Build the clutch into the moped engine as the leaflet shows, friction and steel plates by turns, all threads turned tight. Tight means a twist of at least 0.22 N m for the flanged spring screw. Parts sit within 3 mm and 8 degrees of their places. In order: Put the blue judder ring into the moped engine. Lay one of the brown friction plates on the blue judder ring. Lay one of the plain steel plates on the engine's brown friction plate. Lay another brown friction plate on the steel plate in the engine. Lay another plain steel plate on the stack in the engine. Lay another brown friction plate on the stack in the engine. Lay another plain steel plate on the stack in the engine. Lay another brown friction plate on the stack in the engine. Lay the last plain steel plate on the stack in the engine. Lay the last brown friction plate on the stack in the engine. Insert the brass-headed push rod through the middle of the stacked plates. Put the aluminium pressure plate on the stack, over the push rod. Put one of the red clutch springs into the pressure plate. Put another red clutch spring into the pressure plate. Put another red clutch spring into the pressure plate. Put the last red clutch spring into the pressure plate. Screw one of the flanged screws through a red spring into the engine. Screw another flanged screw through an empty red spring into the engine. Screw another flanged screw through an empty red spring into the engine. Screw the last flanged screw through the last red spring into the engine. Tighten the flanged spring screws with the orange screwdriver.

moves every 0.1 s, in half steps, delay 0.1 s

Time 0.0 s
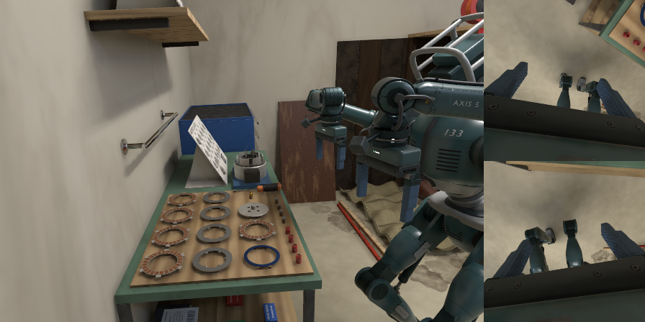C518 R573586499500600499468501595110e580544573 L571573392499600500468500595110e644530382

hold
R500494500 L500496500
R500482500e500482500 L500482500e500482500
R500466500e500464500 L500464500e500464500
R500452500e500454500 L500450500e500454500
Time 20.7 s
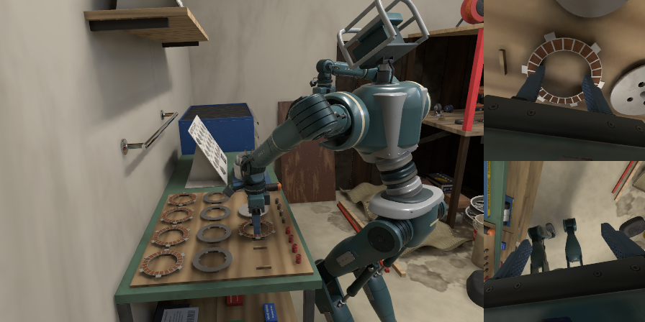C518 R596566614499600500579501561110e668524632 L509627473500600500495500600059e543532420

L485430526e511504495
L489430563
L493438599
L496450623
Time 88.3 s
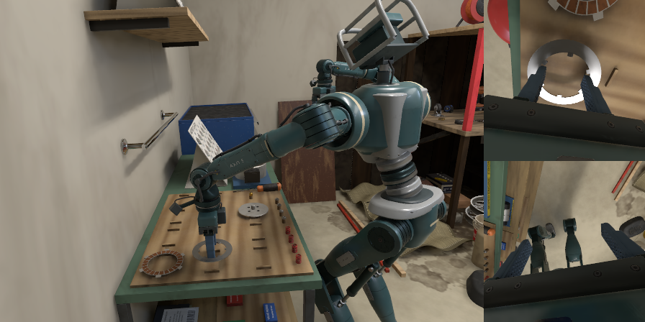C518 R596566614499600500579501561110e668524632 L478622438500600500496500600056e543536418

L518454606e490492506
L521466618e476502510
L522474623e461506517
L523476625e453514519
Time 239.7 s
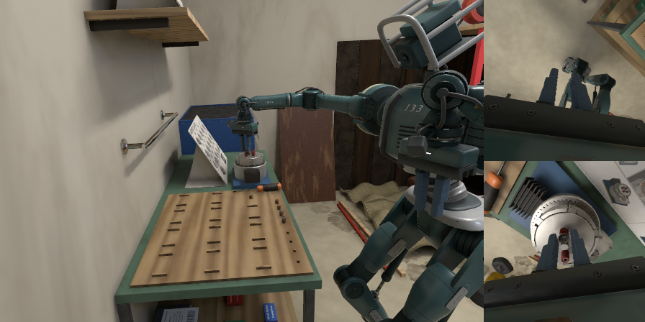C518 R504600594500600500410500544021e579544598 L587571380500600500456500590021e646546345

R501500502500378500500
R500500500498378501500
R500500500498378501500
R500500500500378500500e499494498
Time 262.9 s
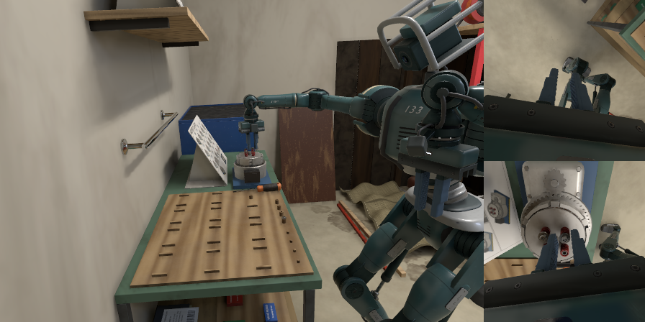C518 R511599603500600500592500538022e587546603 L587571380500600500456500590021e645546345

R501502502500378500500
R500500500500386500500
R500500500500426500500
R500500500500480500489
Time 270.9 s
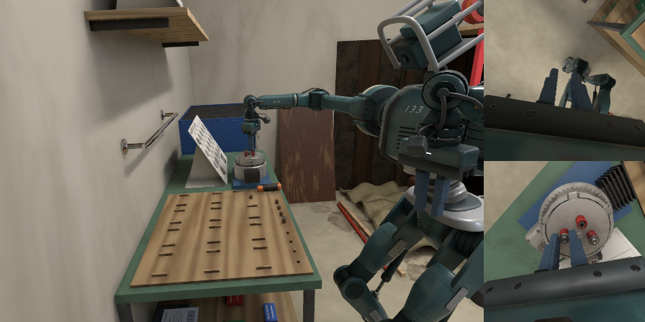C518 R512600603500600500449500414016e587546603 L587571380500600500456500590021e645546345

R498500501500622500500
R498498501502624499500
R498498501502624499500
R498498501502622499500
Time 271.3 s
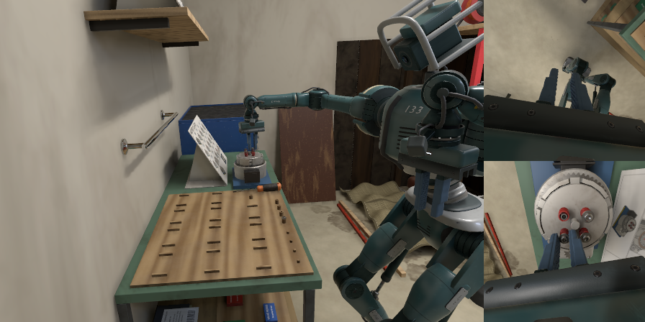C518 R512600603500600499401500486016e587546603 L587571380500600500456500590021e645547345

R498498501502622499500
R498498501502622499500e499494498
R498498501502622499500
R498498501502614499500
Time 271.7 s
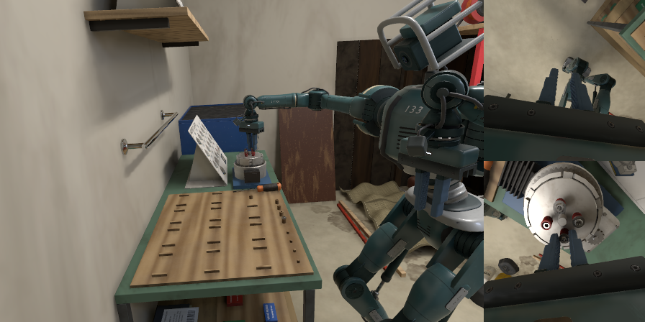C518 R512600603501600500436501577016e587545603 L587571380500600500456500590021e645546345

R500498500501574502500
R500498500501528502500
hold
hold
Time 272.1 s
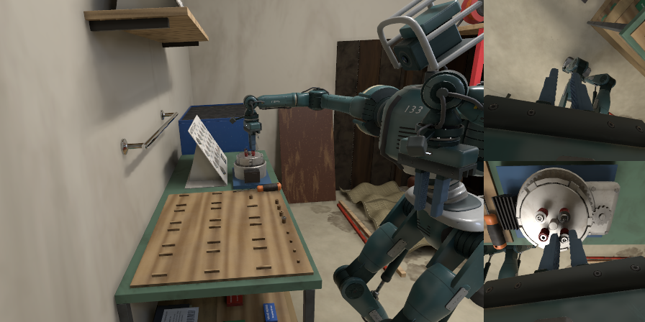C518 R511600603500600500474500597016e587546603 L587571380500600500456500590021e645547345

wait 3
R500496500
hold
hold
R500498500498450501510
R500498500498400501505
R500498500498380501500
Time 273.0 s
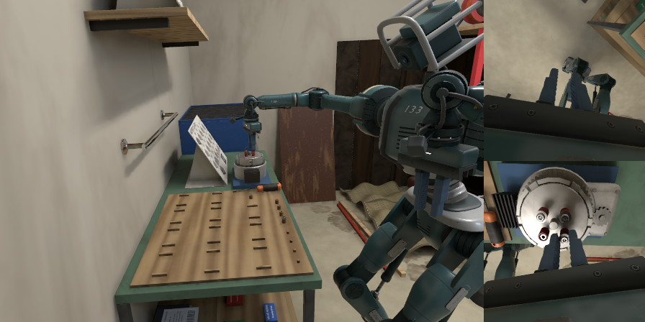C518 R512600603500600500462500592016e587546603 L587571380500600500456500590021e645547345

R500502500500378500500
R500502500500378500500e499496498
R500500500500378500500
R500498500498378501500
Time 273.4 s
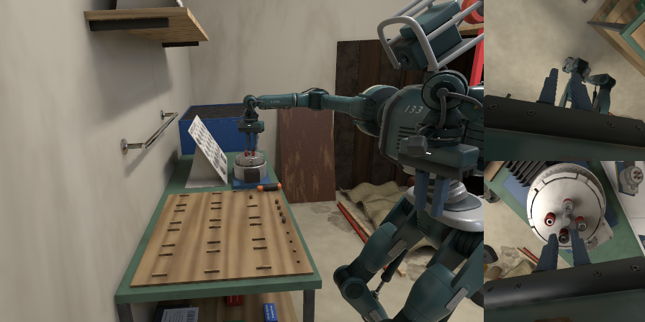C518 R511600603500600500404501528021e587546603 L587571380500600500456500590021e645546345

R501502502498378501500
R501502502498378501500
R500500500499378503500
R500500500499378503500e503496501
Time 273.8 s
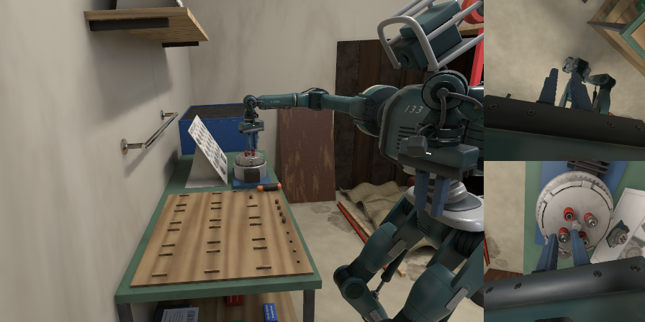C518 R511600603500600499425500434021e587546603 L587571380500600500456500590021e645546345

R500500500500376500500
R500498500500376500500
R500500500498378501500
R501500502498378501500
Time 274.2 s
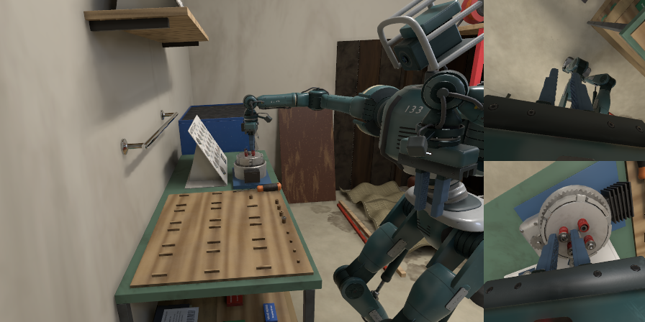C518 R511600603500600500506500400021e587546603 L587571380500600500456500590021e645547345

R500500500498378501500
R500500500498378501500
R500500500498378501500e502494499
R500500500500378500500
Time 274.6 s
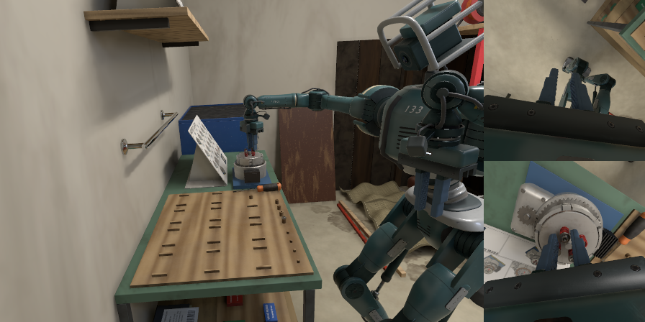C518 R511600603500600499575500433021e587547603 L587571380500600500456500590021e645547345

R499500498500378500500
R500502500498378501500
R500500500498378501500
R500498500498378501500
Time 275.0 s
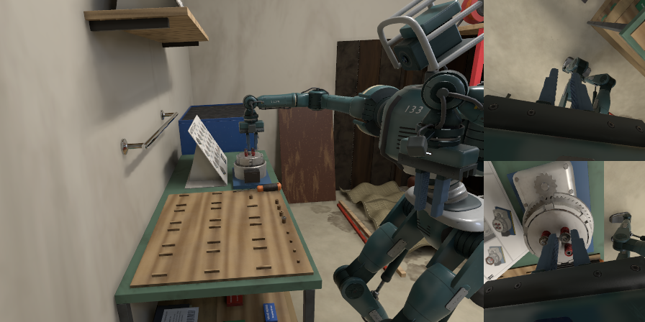C518 R511600603500600499596500528021e587546603 L587571380500600500456500590021e645547345

R500500500498378501500
R500500500498378501500e502494499
R501500502500386500500
R500498500501426502500
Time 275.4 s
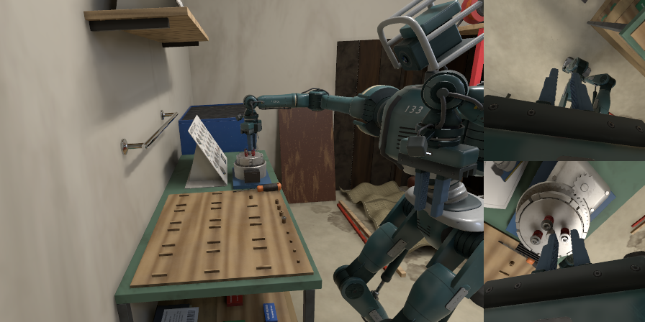C518 R512600603500600499548501588021e587546603 L587571380500600500456500590021e645547345

R500502500500480500490
R500502500500546500500
R500500500502596499500
R500500500502618499500
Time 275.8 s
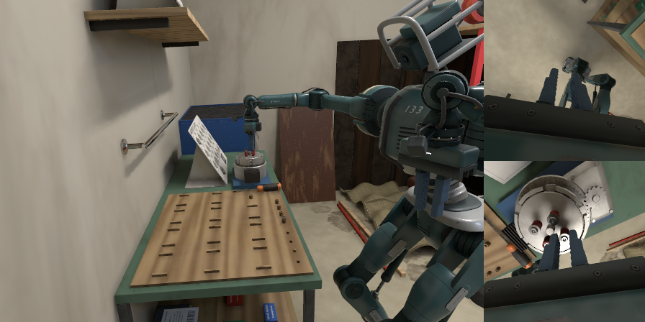C518 R512600603500600500541500591016e587546604 L587571380500600500456500590021e645547345

R500500500502622499493
R500500500500622500500
R500500500500622500504
R500500500500624500500e500494500
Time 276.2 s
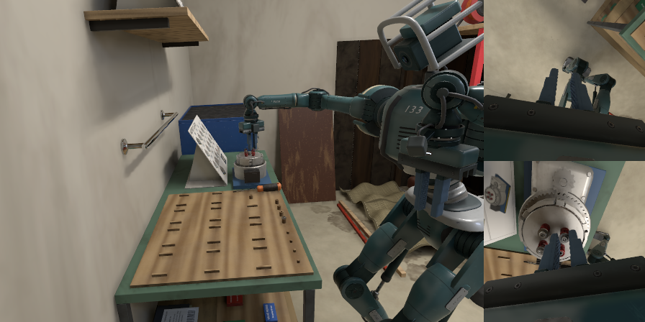C518 R512600603500600500597500526016e587547604 L587571380500600500456500590021e645547345

R499500498502624499500
R499500498502622499500
R499500498500622500500
R499500498500622500500
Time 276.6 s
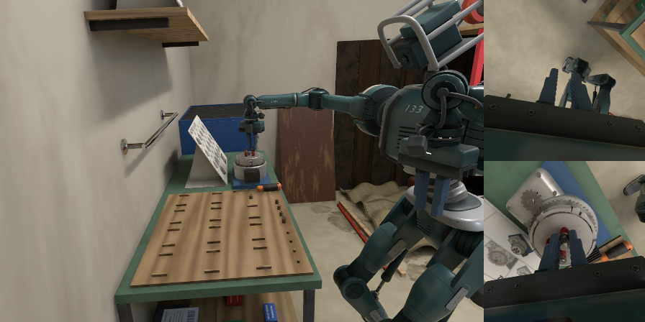C518 R512600603501600500580500440016e587546603 L587571380500600500456500590021e645546345

R498500501500622500500
R498500501502622499500
R498500501503624501500e500496500
R497500499503622501500
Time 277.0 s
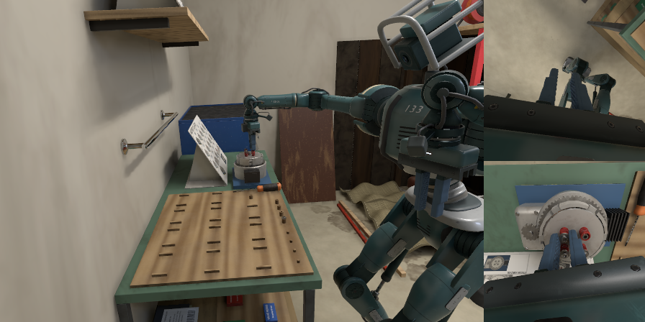C518 R512600603501600499514499401016e587547603 L587571380500600500456500590021e645546345

R498500501503622501500
R498500501502622499500
R498500501502624499500
R498500501502624499500e499496498
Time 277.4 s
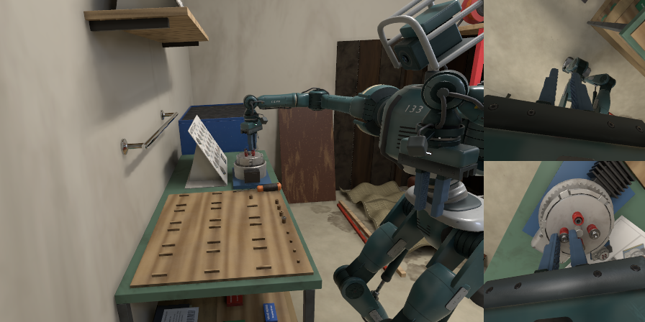C518 R512600603500600499431500427016e587546603 L587571380500600500456500590021e645546345

R498500501502622499500
R498500501502622499500
R498500501502622499500
R498500501502622499500
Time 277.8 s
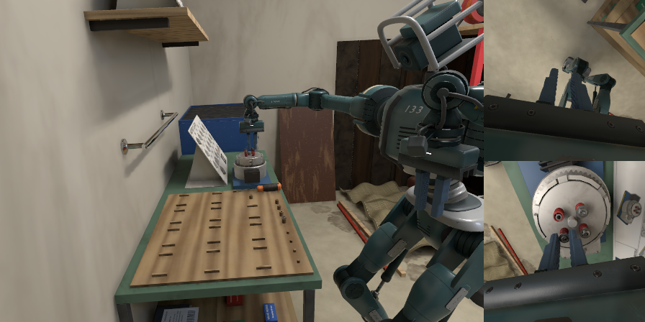C518 R512600603500600499400500509016e587546603 L587571380500600500456500590021e645546345

R498500501502624499500e502494499
R500500500502624499500
R500500500502614499500
R500500500500572500500
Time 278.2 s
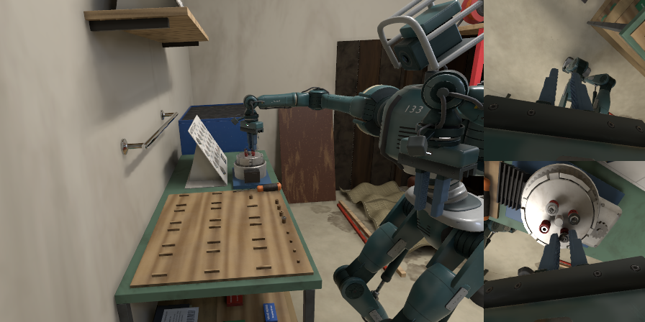C518 R512600603500600500445500584016e587546604 L587571380500600500456500590021e645546345

R500500500500528500500
hold
hold
hold
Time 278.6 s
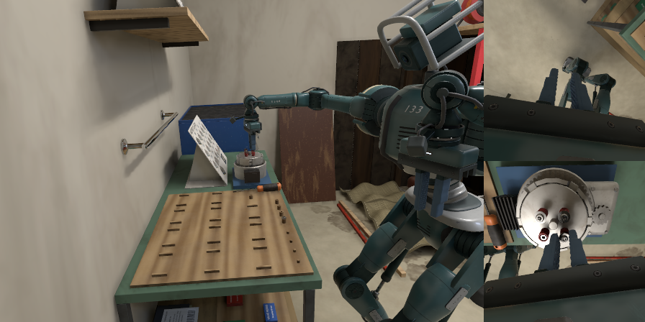C518 R512600603500600500475500597016e587546604 L587571380500600500456500590021e645546345

hold
R500502500
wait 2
R500504500500450500510
R500504500500400500505
R500504500498378501500
R500498500498378501500
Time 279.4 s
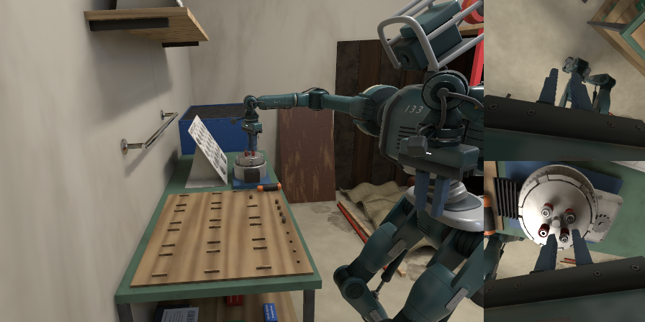C518 R512600603500600500443500582024e587546604 L587571380500600500456500590021e645546345

R501498502500378500500e499494498
R498500501500378500500
R497500499498378501500
R500500500498378501500
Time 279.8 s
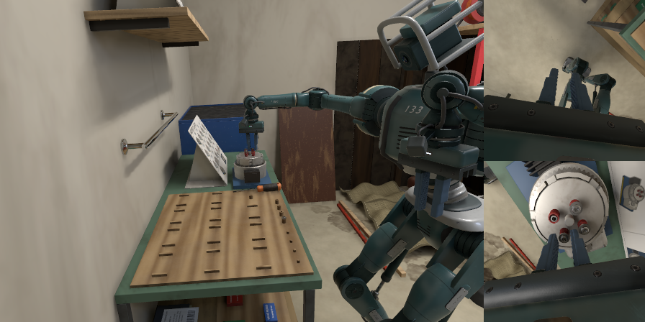C518 R511600603500600500400500495021e587546603 L587571380500600500456500590021e645547345

R501500502498378501500
R500500500498378501500
R500500500499378503500
R500500500501378502500e503496501
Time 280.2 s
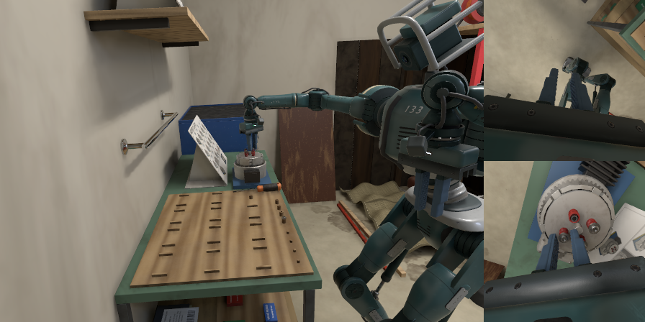C518 R511600603500600499442499419021e587547603 L587571380500600500456500590021e645547345

R500500500500378500500
R499500498498376501500
R500502500498378501500
R501500502498378501500
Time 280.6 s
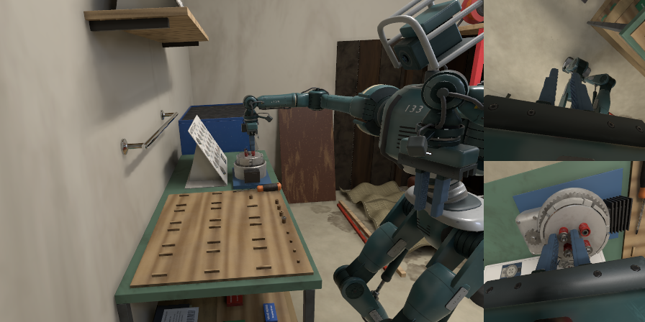C518 R511600603500600500517500401021e587546603 L587571380500600500456500590021e645546345

R500498500500378500500
R500500500500378500500e502496499
R500500500498378501500
R500500500498378501500
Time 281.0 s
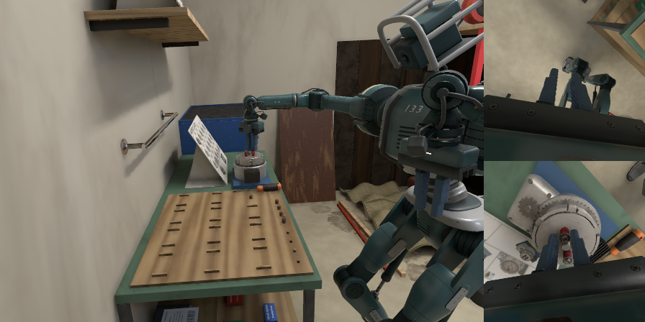C518 R511600603500600500588500452021e587546603 L587571380500600500456500590021e645546345

R500500500498378501500
R500500500498376501500
R500500500500378500500
R500500500500378500500e501496497
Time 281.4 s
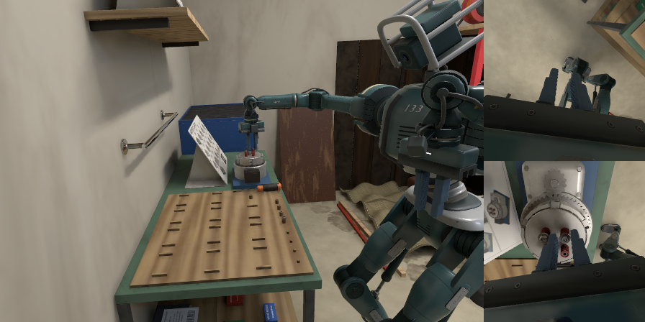C518 R511600603500600499592500539021e587547603 L587571380500600500456500590021e646546345

R500500500498378501500
R500500500498386501500
R500500500500428500500
R500500500500480500490
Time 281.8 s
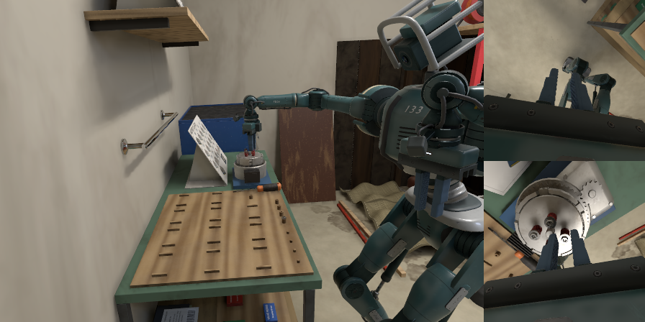C518 R511600603500600499529501596021e587547603 L587571380500600500456500590021e645546345

R500500500500544500500
R500500500502596499500
R500500500502618499500
R500500500502622499500e502494499
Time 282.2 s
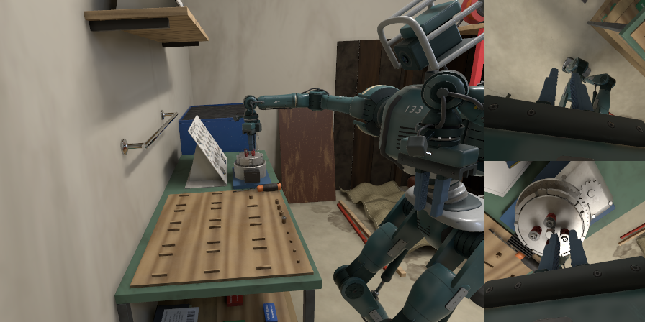C518 R511600603500600500550500586016e587547603 L587571380500600500456500590021e645546345

R500500500500622500493
R499500498500622500500
R499500498502622499500
R499500498502624499504
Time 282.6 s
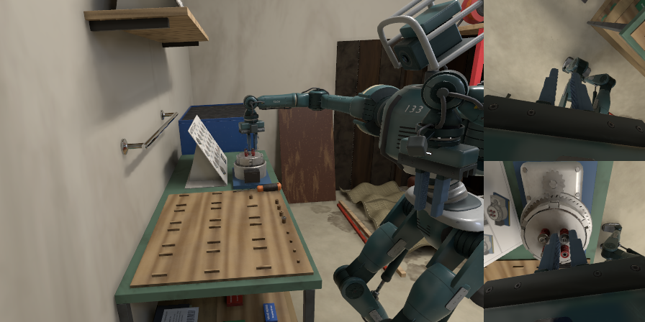C518 R512600603500600500599500515016e587546604 L587571380500600500456500590021e645546345

R499500498500622500500
R499500498500622500500e502494499
R497500499500622500500
R497500499502622499500
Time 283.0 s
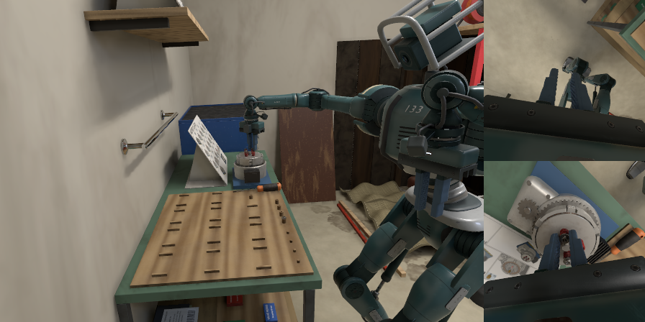C518 R512600603500600500573500432016e587546604 L587571380500600500456500590021e645546345

R497500499502622499500
R497500499503622501500
R497500499503624501500
R497500499501624502500
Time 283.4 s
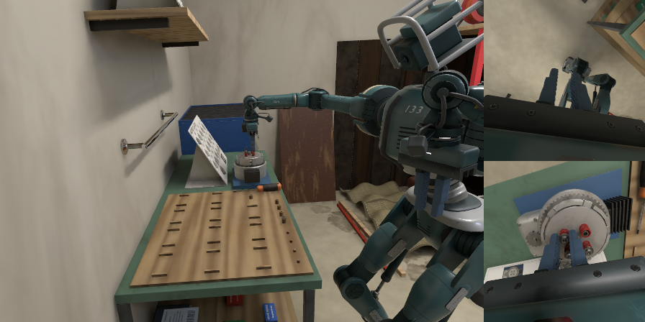C518 R512600603501600500481500402016e587546603 L587571380500600500456500590021e645547345

R497500502501622502500e500494500
R497500502502622499500
R497500502502622499500
R498500501502622499500
